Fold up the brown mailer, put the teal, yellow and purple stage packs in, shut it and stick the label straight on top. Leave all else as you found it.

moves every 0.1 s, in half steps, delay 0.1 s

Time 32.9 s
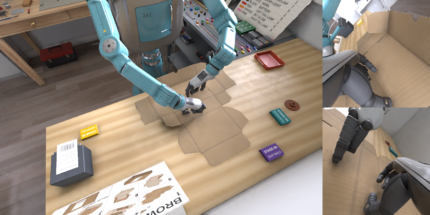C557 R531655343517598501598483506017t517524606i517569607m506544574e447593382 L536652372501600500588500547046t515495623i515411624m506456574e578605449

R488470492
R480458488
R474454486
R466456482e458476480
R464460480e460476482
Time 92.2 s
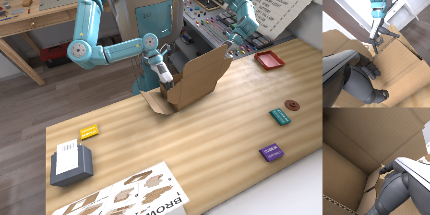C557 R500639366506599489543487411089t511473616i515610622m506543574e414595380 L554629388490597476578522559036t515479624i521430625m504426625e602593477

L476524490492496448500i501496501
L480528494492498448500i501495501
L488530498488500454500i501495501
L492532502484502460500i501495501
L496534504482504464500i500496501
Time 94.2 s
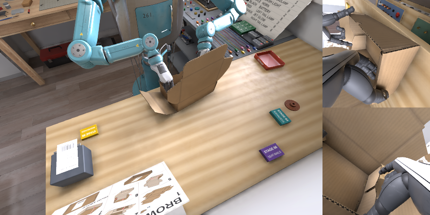C557 R500639366506599489543487411089t511473616i515610622m506543574e414596380 L550642386551571450579486560037t515479625i521426626m504427625e595603474

L508510496500500500500t500495500m500505500
R500510500502500502500 L506508498498500502500t500495500m500505500
R500508500500500500500 L504508500t500501500m500505500
L504508500498500500500t501495499i500505499m500502499
L504510500498500500500t502480494i500514497m500506497
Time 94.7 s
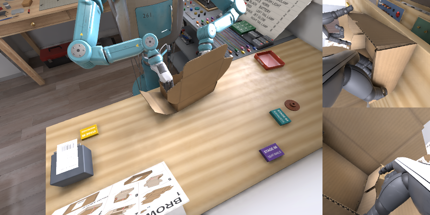C557 R500639366506599487543486411089t511473616i515610622m506543574e414596381 L551643386550570450579487560029t515474625i521426626m504434626e596604476

L504510500498500502500t502485496i500510498m500504498
L504508500t502486496i500509498m500505498
L500508500t503488497m500504500
L498508500498500502500t503487496i499506498m501504499
L500510500t503486496i499507499m501504499
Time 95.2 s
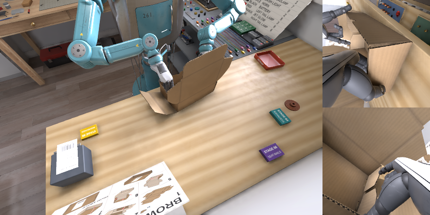C557 R500639366506599487543486411088t511473616i515610622m506543574e414596381 L552645386549570448579489560017t514468623i521433624m504438624e596604478

L500510500498500502500t504484495i499508498m501505498
L502512500t504484495m500506498
L502514500500500502500t504482495i500509498m500507498
L502514502500500502500t505481494
L504516502500500502500
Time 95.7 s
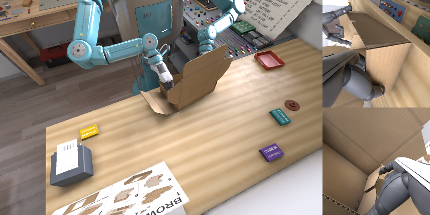C557 R500639366506599487543486411088t511473616i515610622m506543574e414596381 L552645386548569446579491560016t513468623i520435624m504438624e596605479

Lt506479493i500510497m501508497
L506518502502500502500
L506520502t506477492i500512497
L506522502502498502500
L506522502502498502500t505476490i500514495
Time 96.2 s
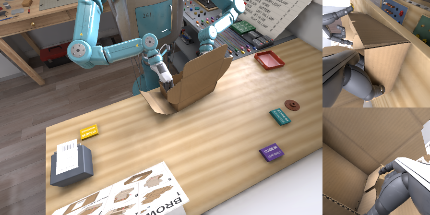C557 R500639366507599487543486411088t511473616i515610622m506543574e414596381 L552645386547568444580494560016t513467623i520435624m504438624e596605481

L508522504502498502500
L508524504t506474490i500515495
L508524502502500502500t506474489m501510496
Lt506473488i500517494
hold
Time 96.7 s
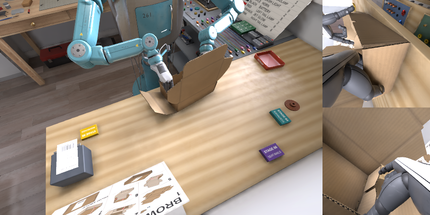C557 R500639366507599487543486411088t511473616i515610622m506543574e414596381 L552645387545568442580498560015t512466623i521434624m504437625e596605483

Lt507472488i499518494m500511496
Lt507471487
Lt507470486i500519493m500512495
L508522502
Lt508468485i500520492
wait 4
L506528502504498496500t508471487i501519494
L506534502t507477491i501514496m502509497
L508540502504498496500t506481493i501511497m502507498
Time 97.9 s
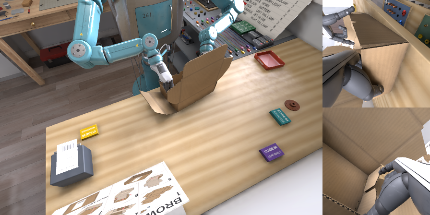C557 R500639366507599487543486411088t511473616i515610622m506543574e414596381 L552646387546567442580498560015t511466623i519435624m503437624e596605483

L508544502504498496500t506484495i501509498m502506498
L508548504t506486496i501508498
R500508498 L510544504506498498500t506487496i501507498m501506498
L510540504t506488497i501507499
Lt506489497m500507498
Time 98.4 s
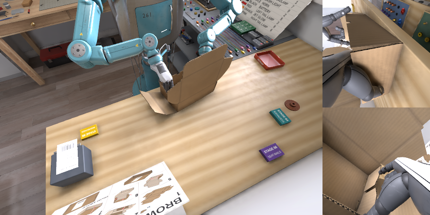C557 R500639366507599487543486411089t511473616i515610622m506543574e414596381 L552648387546565440580498559019t510467623i520432625m504435625e595607484

Li501508499
L510530504t505490497
Lt505490498m501507499
Li501508499
L510530502t506487496i501510497m501508498
L510532502t507476491i500518495m501512496
L510534504t508467484i500525491m501516494
L510534504t508466484
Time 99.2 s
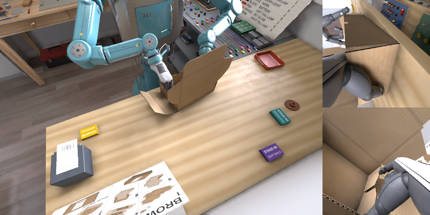C557 R500639366507599487543486411089t512473616i515610622m506543574e414596381 L552649387546565440581498559020t511467623i520431625m503434625e595607484

hold
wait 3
L510538504t507473488i500520494m501513495
L510540504t506480493i500515497m501511497
Lt506484495i501512498m501509498
Lt506487496i501510498m502508498
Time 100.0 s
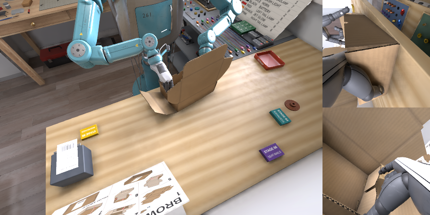C557 R500639366507599487543486411089t512473616i515610622m506543574e414596381 L552650387545566440581498559020t511468623i520431625m503434625e595607484

Lt506489497i501509498m502507498
Lt505491497i501508498
Lt505492498i501507498
Li501506499m500506499
Lt505493499
Li501506499
Lt503495499i501505499m501505499
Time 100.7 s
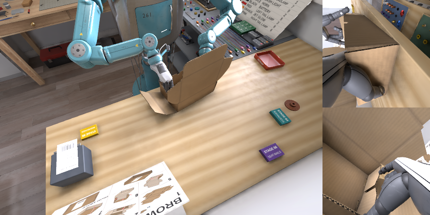C557 R500639366507599487543486411089t512473616i515610622m506543574e414596381 L552650387545567441581498559022t512468623i520430625m503433626e595607484

L510530500506494492500t500498500i500502500m501502500
L508524498508492492500t499500500i499500500m501500500
L504514496506492492500t499502500i499500500m500500499
L502504496m500501499
L502500494
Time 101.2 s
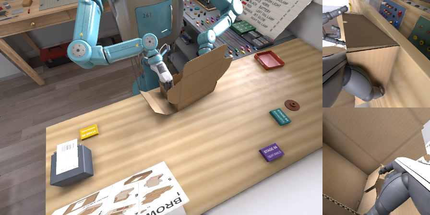C557 R500639366506599487543486411089t511473616i515610622m506543574e414596381 L552650387547569445580494560028t511471624i519426625m503429626e595607482

L502496494i501502500
L502498494500496494500t500499499i501503499
Lm500504499
L500500496i501504499
Lt504500501i501503500m501504499
Lt505492499i501508499m501506498
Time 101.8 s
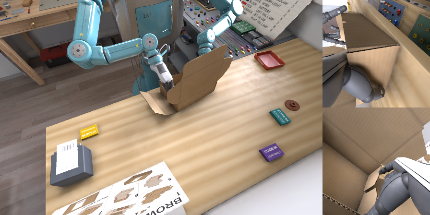C557 R500639366506599487543486411089t511473616i515610622m506543574e414596381 L552650387548568445579493561028t512471623i521426625m503429626e594607482

L500492494498496500500t505480494i500516496m501510496
L498486494494498502500t504468487i499524493m501514495
L502490496494498504500t503470486i499524492m501514494
L504496500494498506500t503470486i499522493m500513495
L504498502494498506500m500511496
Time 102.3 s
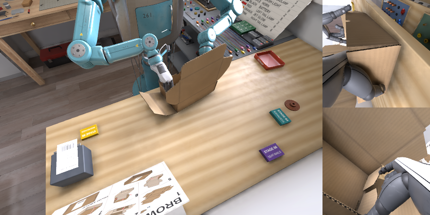C557 R500639366506599487543486411089t510473616i515610622m506543574e413596381 L552648386546568443579498561016t515465623i521434624m505435624e595607483

L504498502492500506500t502470486i500517495
L506498502492500506500
L506498504492502506500t502470485
L504498504490502506500
hold
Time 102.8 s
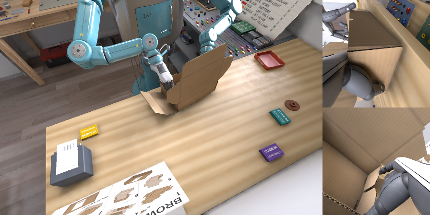C557 R500639366507599487543486411089t513473616i515610622m506543574e414596381 L553648387544568441578504563014t515465623i522436624m505436624e595607486

L502500500494504502500
L502498500494506502500
hold
hold
hold
L504502498500506502500
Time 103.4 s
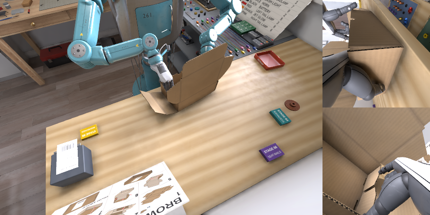C557 R500639366507599487543486411089t513473616i516610622m506543574e414596381 L554648387543568441577506563013t515465623i522437624m505436624e595607487

L508504494506508506500
L508504494510508510500t501471485
L506504498510506512500t501468484i499518493m500513496
L504504498512504512500
L502502498514504512500
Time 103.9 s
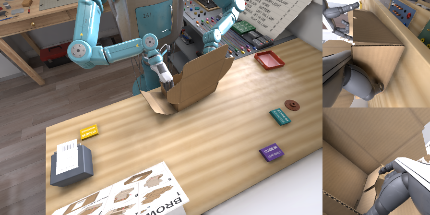C557 R500639366506599487543486411089t512473616i515610622m506543574e414596381 L555649386537575446579506561003t513458620i522441623m504438624e598602484

L500498498512502510500t503474487m500512496
L500500498508502506500
L500500498504502504500
L500500498502500502500
hold
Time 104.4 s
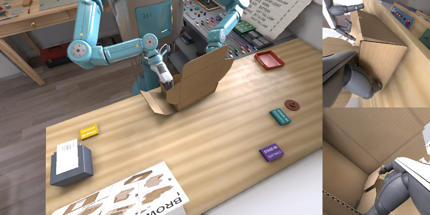C557 R500639366506599487543486411089t512473616i515610622m506543574e414596381 L555649386531581450580506560003t512458621i522441623m503438624e600599482

hold
hold
Li498514494m501513495
L498500500
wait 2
L498504494494502490500
L498506490488502480500
L496508494486502478500
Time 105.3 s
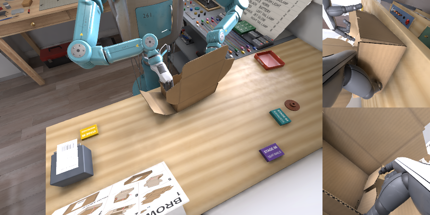C557 R500639366506599487543486411089t512473616i515610622m506543574e414596381 L555649385534578448580504559003t512458621i521441623m504439624e599600482

L496506498486500478500e488518504
L498508498490500480500
L498512500492500482500
L498516500494500486500
L500518500t503471485i499513495m501511495
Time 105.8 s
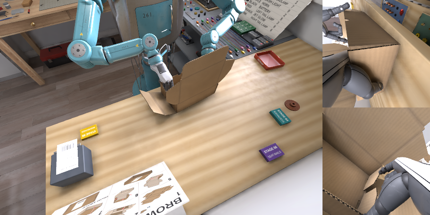C557 R500639366507599487543486411088t512474616i515610622m506543574e414596381 L554650385546568443580496559004t513460622i521442623m504440625e596604481

L500518500t507471485i499515494m501510495
L500518500494502494500
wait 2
R498500502 L502520500t505477490i500511496m500507497
R498488504 L500524500t502492497i500504499m500503499
R498468504 Lt500501500i500499500m500499500
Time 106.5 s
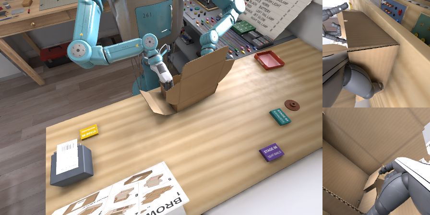C557 R500639366506599487543486411088t512474617i515610622m506543574e413596381 L554650385546568443581495559004t513460622i520442623m504440624e596604481

R496448502 L502524500
R490448496 Lt501501500i500498500m500498500
R492472494 Li500498500m500498500
hold
Lt501499499i500501500
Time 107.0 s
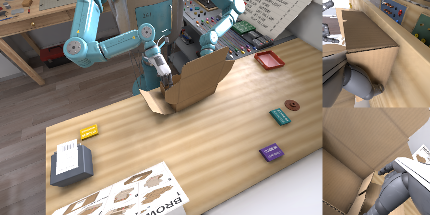C557 R498629367506599488543486411086t512474617i516606623m506543574e413592379 L553650384545568443581496558009t512464623i520440623m504439624e596605481

L502502498500500500500i500502500
Li500504500
Lt501498499
L500502502
Li500503499
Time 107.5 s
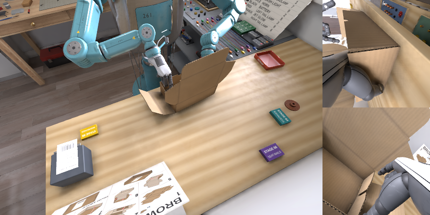C557 R498629367506599488543487411086t512474617i516606623m506543574e413592379 L553650384544570444581496558009t513464622i520441623m504438624e596604480

R498494498 L502506500496500496500t501498500i500504499
R488472494498500500500 L504516502492500494500
R482460490 L506522504490500492500i500504499
R488474492 L506524506494500492500
R496494496500500500500 Lt500497499i500503498
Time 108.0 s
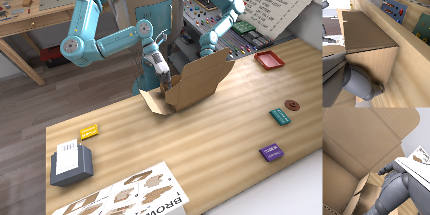C557 R495623365506599487543486411086t512474617i516606623m506543574e410589378 L553650384545567441581496558009t514465622i520443623m504438624e596605481

L508524504494500494500t500496498
R502500500 Lt500495498i500503498
hold
Lt500495498i500504499
L506522504t501494498
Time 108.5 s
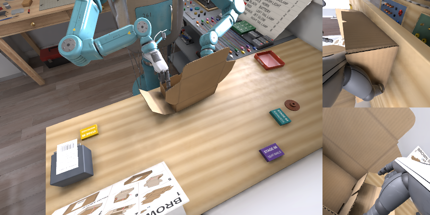C557 R495623365506599487543485411086t512474617i516606623m506543574e410589378 L553650384545568442581496558008t513464622i520443623m504438624e596605481

Rt500501500m500500501
Rt501504502i502500500m499502515 Lt501494498i500505498
Rt502509504i504500501m498516537 Lt501493498
Rt503512506i505500501m498548548
Rt503510505m499559536
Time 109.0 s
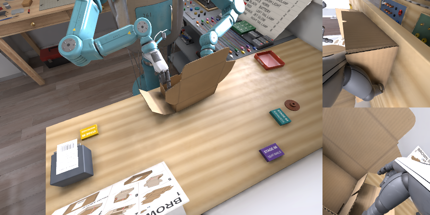C557 R495623365506599487543485411084t513479619i518607624m505549600e410589378 L553650384545568442581496558008t513463622i520443623m504438624e596605481

Rm500541515 Lt501492497i500506498
Rm500523501
Rm500510499
Lt501492497
hold
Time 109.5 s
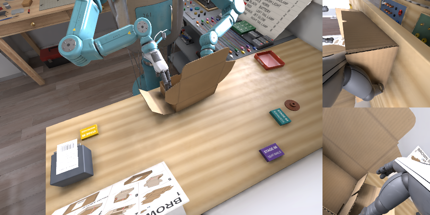C557 R495623365506599487543485411096t515488623i521606624m504605626e410589378 L553650384545568442581496558007t513463621i520443623m504438624e596605481

Lt501491497i499507498
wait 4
Lt502490497i501507497
R494500494500490500500t500510502i500490502m500494500 L506522504492500492500t503504503i502496502m500503501
R484498484500470498500t500516502i500485502m500489500 L506518504494500488500t502506503i502494502
R476498478500456498500t500516501i500485501m500488500 L506516504494500486500t502506502m500504501
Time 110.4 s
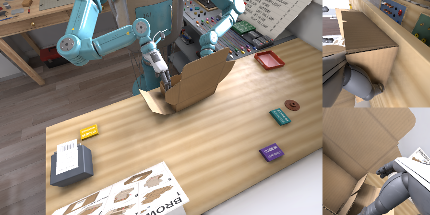C557 R494623365507599487548485413095t516492624i521601625m504604625e409589378 L553650384546568442581495558009t514464623i520441624m504439625e596605481

R472498478500450498500t500511500i500490500m500488500 L504514504496502486500m500505500
R474496478500450498500t499509500i500491500m500488500 L504514504496500488500t501495499i500502500m500501499
R474494476500452498500t499512500i500490500m500488500e438458518 Lt501490498i500506499m500502498
R472496476500452498500t500512500i500490500m500488500 Lt501486497i500508498m500503498
R472496476500452496500t500510500i500490500m500488500 Lt501490498m500504498
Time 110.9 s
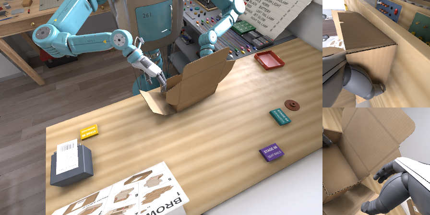C557 R487621358514599492583484447053t515514625i521581626m504583625e387578384 L554650384548566443581490557007t515463623i521441625m504440625e596604480

R472498476500452496500t500500499i500499500m500499500 Lt500494498i500505498m500505498
R474496474500452498500t500505499i500495499m500497499
R474496476500450498500t500502500m500496500
R474496476498450498500t500501500m500498500
R474496476498450498500t500505500i500495500m500497500
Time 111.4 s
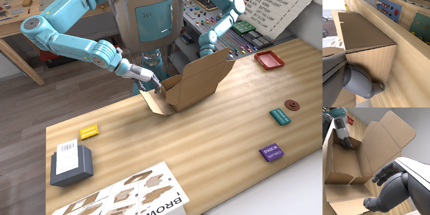C557 R480620353518598498597482484040t515520624i521574625m504576625e383574385 L554650384548566443581490557006t515462623i521441624m504441625e596604480

R476496478500450498500t501500500i500501500m500499500
R476498478500450496500t500505500i500498500m500498500
R472500476500450494500t500499500i500502500
R460506472502458490500
R446516466506468480500
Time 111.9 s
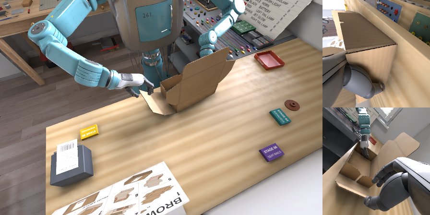C557 R473619347522597507593478528036t515522624i521572625m504574625e389577382 L554650384548566443581490557006t515462623i521441624m504441625e596604480

R442534464510480474500
R450554470510492474500
R472570482506498482500
R496578498e522532500
R510564506e516522500
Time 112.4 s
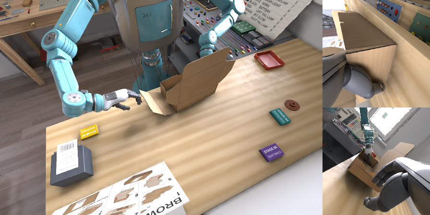C557 R462632340539590517583457536038t515521624i521573625m504574625e395585382 L554650384548566443581490557006t515462623i521441624m504441625e596604480

R508532504e508510500
Re502502500
R500500498500500500500
hold
hold
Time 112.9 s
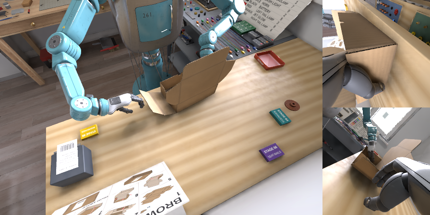C557 R463638341539591517583458537038t515521624i521573625m504574625e397588382 L554650384548566443581490557006t515462623i521441624m504441625e596604480

R536494512
R570486522500498500500
R576474524500496500500
R564464518e512488488
R558464518e510486488
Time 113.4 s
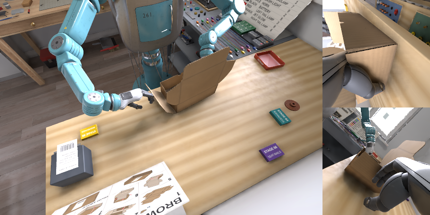C557 R476634345539591517582458538038t515520624i521573625m504573625e399589381 L554650384548566443581490558006t515463623i521441624m504441625e596604480

R562470518e516492490
R564478518e524496490 Lt501492498m500503499
R566486520500500502500
R572494524498500506500 L502514502
R574500526492502512500
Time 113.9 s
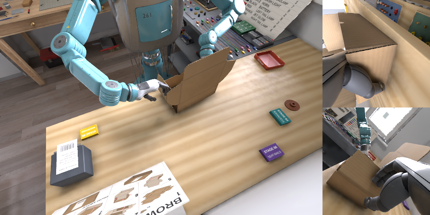C557 R493627351537591517583459538038t515520624i521573625m504573625e405586378 L554650385549566443581490558006t515462623i521442624m504441625e596605480

R560504524476506516500
R540506520460508516500
R526512518454508516500
R522518520452508518500e496462490
R520522518452506518500i501504501e506462488
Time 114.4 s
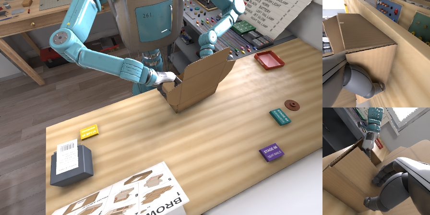C557 R505630356521596483590487541037t515520624i521570625m504573625e408579375 L554650385549566443581490558006t516463623i521442624m504441625e596605480

R514526514454502518500
R508532510460500514500i501505501
R504534506466498508500
R502536504470498504500i500504501
R500536502474498502500
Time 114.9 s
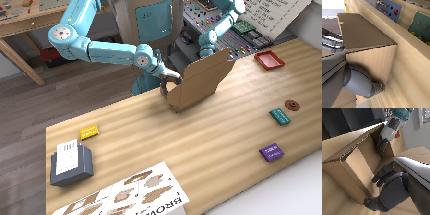C557 R507636358513587452590510542038t515521624i521574625m504573625e410577374 L554650385549566443581490558006t516463623i521442624m504441625e596605479

R498536500480498498500
R496534498486498496500
R496530498492500496500i500499500
R496526498498500496500i500498500
R498516496i500497500
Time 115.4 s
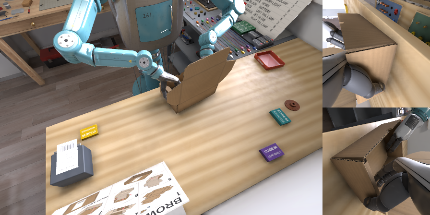C557 R507643358516579441590513541040t515520624i521576626m504573625e409584376 L554650385549566443581490558006t516463623i521442624m504441625e596605479

hold
Ri500497499
hold
R500502498t500502500i500497499m500497500
R498506498502498498500t500504500i500499500m500495500
R496512496502498494500t500504500i501500500m500495500
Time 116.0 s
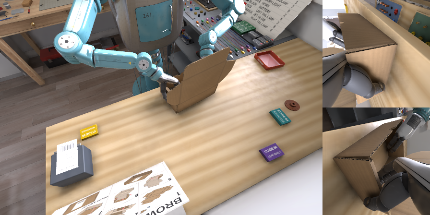C557 R507645358517579441590512541037t515521624i521574625m504572625e409585377 L554650385549566443581490558006t516463623i521442624m504441625e596605479

R496514494502498492500t500504500i501500500m500495500
R496512492504500492500t500504500m500498500
R494510492508500492500m500501500
R494508492508500492500t500504500i499500500m500501500
R496506492508500490500t500504500
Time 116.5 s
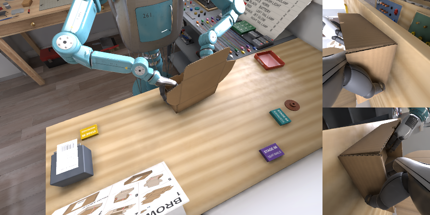C557 R505647356524580446590502543030t515527624i522574625m504570625e405586378 L554650385549566443581490558006t516462623i521442624m504441625e596605479

R494506492506500490500
R494504494504500490500t500504500 Lt499492497
R496502494504500492500
R498502496t500503500
R498502496502502498500t500503500
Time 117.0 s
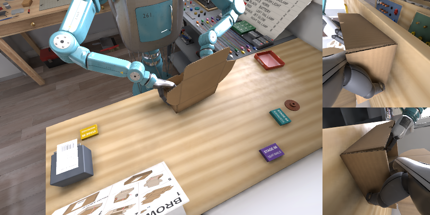C557 R505648356530581449590493543026t516532624i521574625m504571626e403585379 L554650385549566443581490558006t515462623i521442624m504441625e596605479

Rt500503500
Rt500505498i500495499m500496498
Rt502519493i500486497m500491497
Rt504531485i500478494m500486495
Rt504532483i499478493m500486495
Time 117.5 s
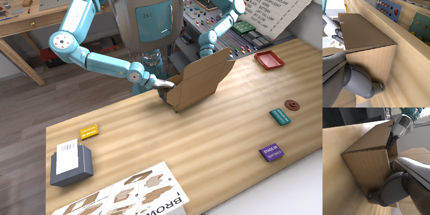C557 R504648355530581449590493542019t516536623i521571625m504570625e403585379 L554650385549566443581490558006t515462623i521442624m504441625e596605479

Rt504532484i499478493m501486495
hold
Rm501488496
Rt504529485i500486496m500490497 Lt501493498
Rm500491498
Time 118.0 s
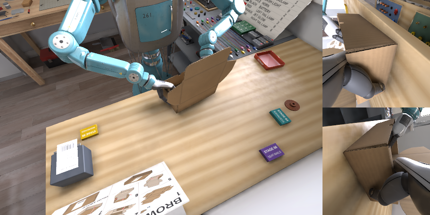C557 R504648355529581449591493542004t515542621i520560622m505562623e402585379 L554650385549566443581490558006t515463623i521442624m504442625e596605480

R508498506498498500500t505528485
R508500506498498504500t505529484i499487495m500489496
R506500508496500506500t505530484
R506502508494500508500
R506502508494500506500
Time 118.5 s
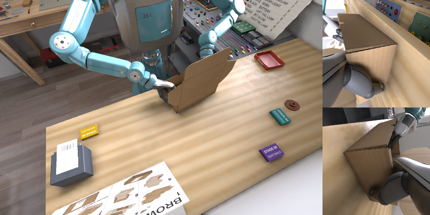C557 R504649355527580447591498542004t515542622i520560623m504562624e403586379 L554650385549566443581490558006t516463623i521442624m504442625e596605480

R508502506498500504500
R508502506500500502500
R506502506500498502500
hold
hold
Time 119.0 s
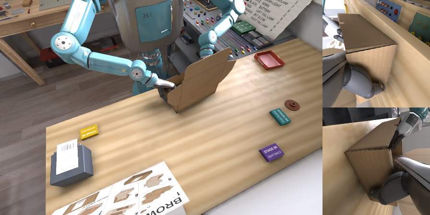C557 R504649355524580444591502542004t515542622i520560623m504561624e404586379 L554650385549566443581490558006t516463623i521442624m504442625e596605480

R506504506492498496500
R508508504482498494500
R506512504480498492500
R506514504480498492500
R506516504484500494500
